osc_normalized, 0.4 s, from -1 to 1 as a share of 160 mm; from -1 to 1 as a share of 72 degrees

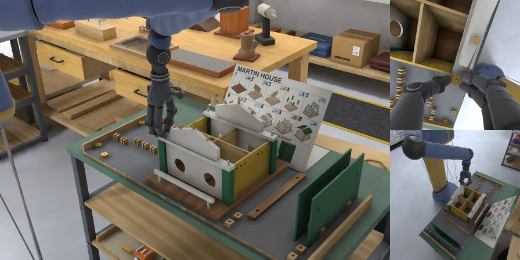R 617 -197 194, 0 0 -100, -95 -30 0, 16, tips 0 -19 176, 15 19 178, -15 20 178. Base. Camera -241 -1312 968, 58 65 -49, 73 -68 -3

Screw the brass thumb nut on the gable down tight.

[-0.005, -0.016, 0.004, 0.002, 0.002, -0.590, 1.00, 0.000, 0.044, -0.018, 0.000, -0.030, -0.010, 0.000, -0.037, -0.014, 0.000, 0.000, 0.000]
